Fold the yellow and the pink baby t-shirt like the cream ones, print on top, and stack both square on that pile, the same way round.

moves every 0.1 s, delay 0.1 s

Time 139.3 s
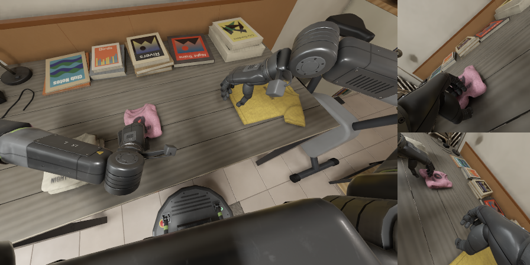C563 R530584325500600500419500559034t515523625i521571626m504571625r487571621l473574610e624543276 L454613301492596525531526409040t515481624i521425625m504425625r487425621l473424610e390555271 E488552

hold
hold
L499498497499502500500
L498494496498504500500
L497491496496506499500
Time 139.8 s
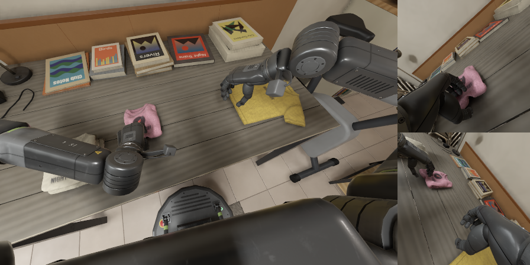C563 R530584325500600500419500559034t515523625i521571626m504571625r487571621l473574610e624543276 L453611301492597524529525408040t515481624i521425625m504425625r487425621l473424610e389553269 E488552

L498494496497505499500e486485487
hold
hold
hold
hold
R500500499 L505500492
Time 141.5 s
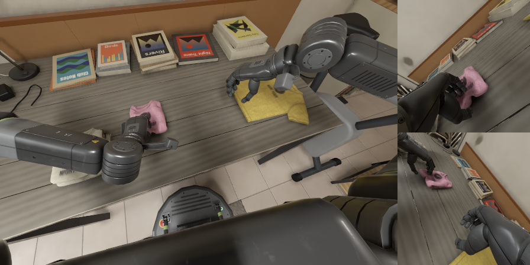C563 R535584329500600500420500560034t515523625i521571626m504571625r487571621l473574610e625543273 L457609305494597522524522405040t515481624i521425625m504425625r487425621l473424610e390549271 E488552

R511500508 L511501510e507497506 B492510505
R512499507500501500500 L512500510e508497507 B492510505
R513499508 L513501510500501500500e509499507 B491510505
R514500509 L514501511e509501507 B491511505
R515500509501501500500 L515501512e510501507 B490512505
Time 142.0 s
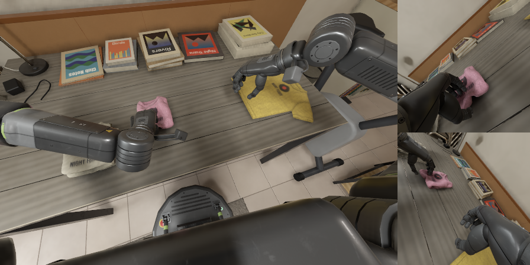C563 R542584334500600500421500561034t515523625i521571626m504571625r487571621l473574610e627544269 L464609312495598521522522405040t515481624i521425625m504425625r487425621l473424610e396548276 E488552

R514500510 L514501513500501500500e510501507 B490513506
R515499510500501499500 L515501512e510501507 B490513506
R515500509500501499500 L515501512501501500500e510504507 B490513506
R516500511500502500500 L516501513501501500500e512503507 B489513506
R517500511 L517501513500501500500e513502508 B489513506
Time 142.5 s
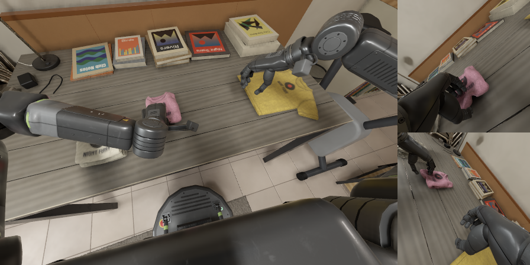C563 R550584340500600500422500563034t515523625i521571626m504571625r487571621l473574610e627544267 L471609319495597522521523405040t515481624i521425625m504425625r487425621l472424610e403549280 E488552

R516499510 L517501513500501500500 B489513506
R517500510501501500500 L517501514500502499500 B488514506
R517500510 L516500514 B488514506
R517500510500502500500 L516500513500501500500 B489514507
R517500510 L517501512500501500500 B489513507
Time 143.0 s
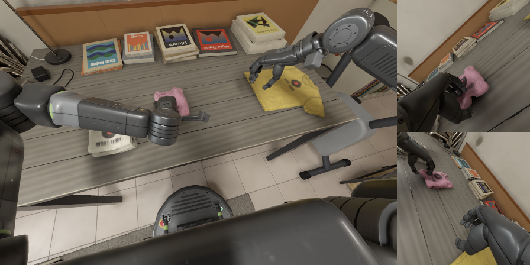C563 R558584345500600501423499564034t515523625i521571626m504571625r487571621l473574610e629545266 L479609326496598522519522404040t515481624i521425625m504425625r487425621l473424610e409549284 E488552

R517501511 L517502514500501500500e515502506 B489514506
R517500510500501500500 L516501513 B489513506
R517499509 L517499512501501500500 B489513506
R516500509501501499500 L516501511500501500500 B489513506
R516501511 L517501513500502500500 B488513504
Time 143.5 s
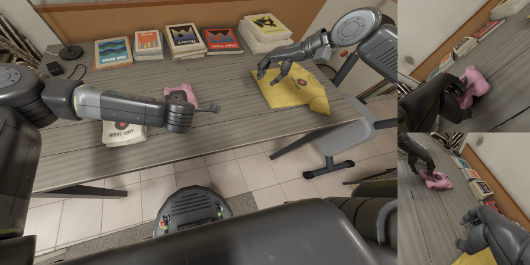C563 R568584352500600500425500566034t515523625i521571626m504571625r487571621l473574610e628545267 L488610335496597522517523404040t515481624i521425625m504425625r487425621l473424610e418550288 E488552

R517502512500501500500 L517502514 B488513504
R518502510500502501500 L517502513500501500500 B488512504
R517504511 L516503513500501500500e513502504 B487511505
R513503511500501500500e491497517 L513503513 B486510505
R512502510 L512502512500501500500 B487510506
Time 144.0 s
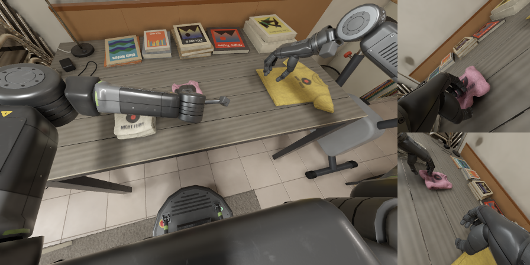C562 R575584360499600501426499567034t515523625i521571626m504571625r487571621l473574610e626546272 L495610343496597522515523404040t515481624i521425625m504425625r487425621l472424610e425551293 E488552

R511502511500501499500 L511503512 B490510505
R509505512 L508505514 B493509505
R507505512 L507506514500501499500 B496508505
R508502510500501500500 L508503511 B498508504
R509500505 L509500507 B499507503
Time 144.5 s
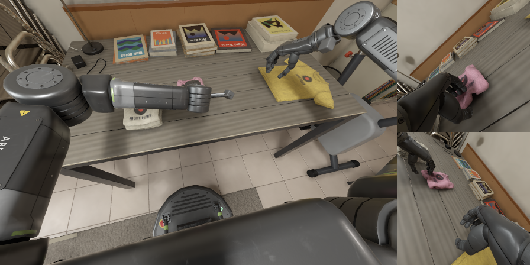C561 R579586367500600500427500568034t515523625i521571626m504571625r487571621l473574610e624547280 L499611352497597522514522404040t515481624i521425625m504425625r487425621l472424610e429553298 E488552

R508499503 L508499504 B498506503
R507499502 L506499504500501500500 B497505503
R506500502 L506500503 B497505502
R505500501500501500500 L505500503 B497504501
R503501501 L503501502 B498503501
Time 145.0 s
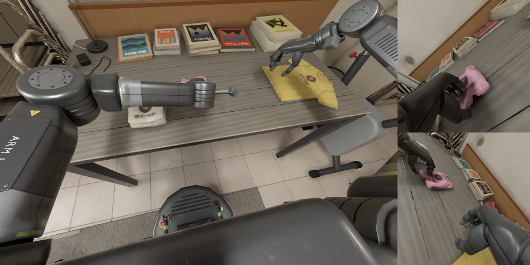C562 R584585370500600501427499569034t515523625i521571626m504571625r487571621l473574610e623547281 L503611355497597522512522403040t515481624i521425625m504425625r487425621l473424610e433554298 E488552

R502501501 L502501501 B498502501
L501501500
R500500499
hold
hold
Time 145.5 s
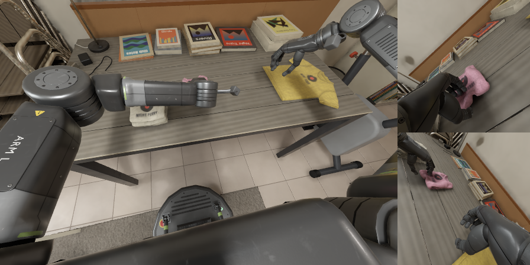C562 R585586370500600500428500569034t515523625i521571626m504571625r487571621l473574610e623547281 L504611356497597522513522403040t515481624i521425625m504425625r487425621l473424610e434554298 E488552

L499500499
hold
hold
R499500499
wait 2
R493501498500501501500t500497500i500502500m500503500r500503500l500503500 L498499499500501499500
R486502496500501502500i500503500r500504500 L496497498500503498500
R478503495499502503500t500497500 L493494498500505497500
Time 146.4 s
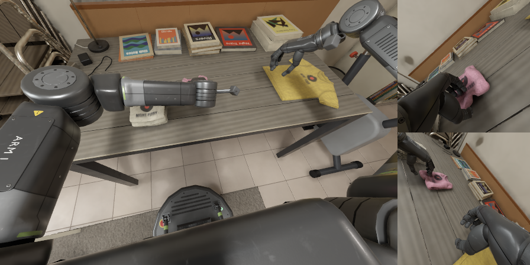C562 R582586370498600500428499570037t515521625i521573626m504573625r487574621l472576610e623547281 L504611356499598522511522403040t515481624i521425625m504425625r487425621l473424610e432554298 E488552

R471503494499503503500 L491493499499506497500
R465505493499503504500 L490492499499507496500
R463507493499503505500 L489492498499508496500
R462508493499503505500 L488493498499509496500
R462508493500503505500 L489494499499508496500
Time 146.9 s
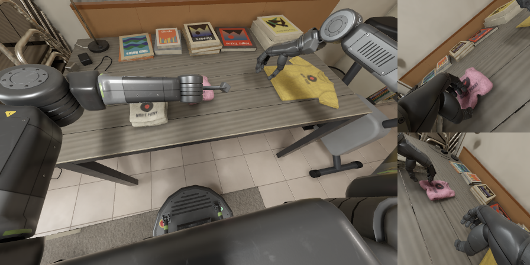C562 R566589367491600498432495573040t515520625i521574626m504574625r487575621l472577610e622548282 L500607355507598520500520402040t515481624i521425625m504425625r487425621l473424610e421552296 E488552

R462509493500503505500 L489495499499508496500
R462510493500503505500e494499509 L490496499499507496500
R462510493500503505500 L489498499499507496500
R463511493500503505500 L489499499499507496500
R463513493500503504500 L489500499499507497500e484495493
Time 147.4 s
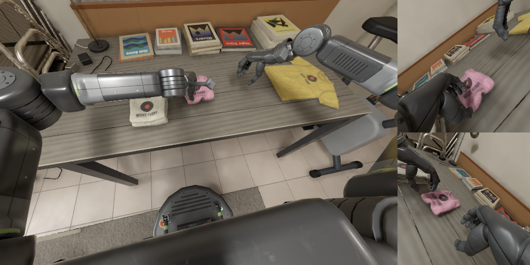C562 R547593365483598499437490577040t515520625i521574626m504574625r487575621l472577610e620549286 L495605355516597517489519402040t515481624i521425625m504425625r487425621l472424610e411552292 E488552

R463514494500503504500 L490499500499507497500e486494494
R463515494501503504500 L490499500499507497500e487494494
R464516494501503504500 L489500500499506497500
R466515495501502504500 L490499501499506497500
R470515496501502504500 L491500501499505498500
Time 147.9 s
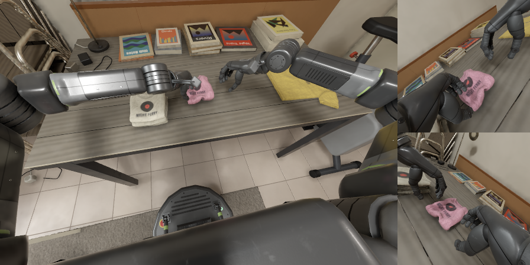C562 R530600362477597500441486580040t515520625i521574626m504574625r487575621l472577610e616551291 L491604355522597513479518404040t515481624i521425625m504425625r487425621l472424610e406551289 E488552

R476513496501502503500 L494500500500504498500
R483509497 L495501500
R491504498 L497501499500501499500
R496502499
hold
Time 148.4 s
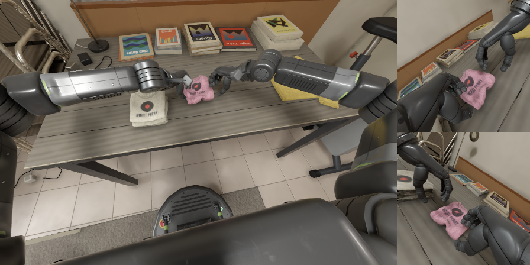C562 R521604362473596502443483581040t515520625i521574626m504574625r487575621l472577610e612554296 L489604356525596511475518405040t515481624i521425625m504425625r487425621l472424610e403551288 E488552

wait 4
R498500499
L499500499
hold
hold
hold
R498503500501502501500 L501504499501499500500
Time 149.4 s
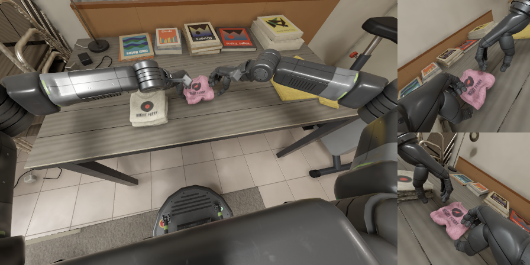C562 R521604362474596502443483581040t515520625i521574626m504574625r487575621l472577610e611554296 L489604356525596511475518405040t515481624i521425625m504425625r487425621l472424610e402551288 E488552

R496506500503504502500 L503507499502497500500
R494511501504506502500 L506511499504494499500
R493513501504506502500e497506502 L508513499505493499500
R492516501504506503500e497508502 L508516499505493499500
R493518501504505502500 L506517499504495499500
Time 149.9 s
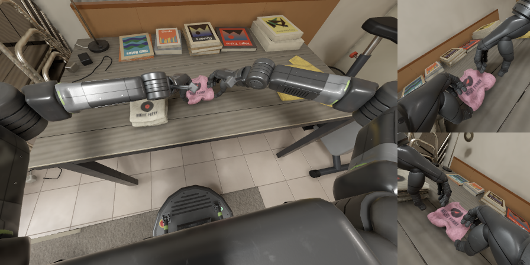C562 R519608363471595509450477584040t515520625i521574626m504574625r487575621l472577610e611557297 L491609356524595518483523404040t515481624i521425625m504425625r487425621l472424610e404556288 E488552

R495519502502504501500 L504520499503497499500
R496519502 L503519500
R497518502 L501518501
R497517500 L500517502e505504501
R499513501501500500500 L499514501e504502501
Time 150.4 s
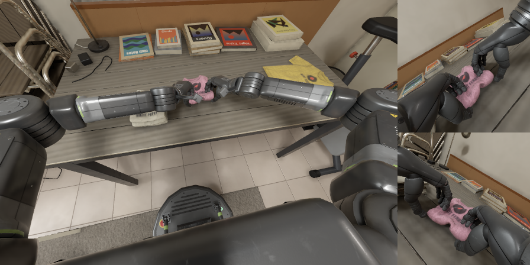C562 R517617364470595512454475585040t515520625i521574626m504574625r487575621l472577610e608562298 L493617357524594522487526404040t515481624i521425625m504425625r487425621l472424610e407565288 E488552

R499510500 L499509501
L500506499
hold
R500502499
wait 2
R499502500501500501500t500506500i500494500m500496500r500495500l500497500 L499501500502500500500t500496500i500505500m500504500r500504500l500504500
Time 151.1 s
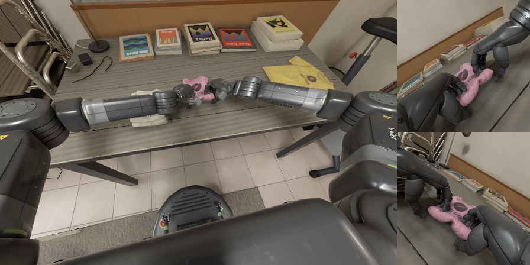C561 R516621365470594513454474585040t515520625i521574626m504574625r487575621l472577610e608565298 L493621358524594522487526404040t515480624i521425625m504425625r487425621l472424610e408567289 E488552

R499502500503500502500 L500501502503500500500
R498502501504500502500i500494500m500496500l500497500 L500501502504499499500t500496500i500505500m500504500r500504500l500504500
R498502501504500502500t500505500i500494500m500496500r500495500l500496500 L500501502505500499500t500496500i500505500m500504500r500504500l500504500
R498501501504500502500i500494500m500496500 L499501501505500499500i500505500m500504500r500504500l500504500
R498502501504500502500t499504500i500494500m500496501r500495500l500496500 L499501502505500500500t500497500i500505500m500504500r500504500l500505500
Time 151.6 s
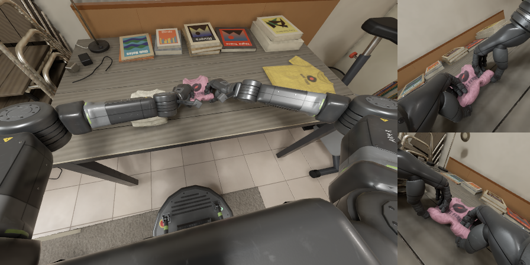C561 R516621366467593518455468583024t516528625i521565626m504568625r487568621l472571610e608568297 L493621359525593529487532406027t515474624i521433626m504432625r487431621l472430610e408569288 E488552

R498502501505500502500t499504500i500493500m500496501r500495500l500495500 L500502502505500499500t500497500i500505500m500504500r500504500l500505500
R498502502504500502500t500504500i500493500m500495500r500495500l500495500 L500502502505500499500t499497500i500505500m500504500r500504500l500506500
R498502501504500502500t500504500i500493500m500494500r500495500l500494499 L500502502505500499500t499497500i500506500m500504500r500504500l500506500
R498503502504500503500t500505500i500492499m500494500r500495500l500494499 L499502502505500500500t499497500i500506499m500504500r500504500l500506500
R498503501504500503500t500505500i500492499m500495500r500495500l500494500 L499503502505500500500t500497500i500506499m500504500r500504500l500506500
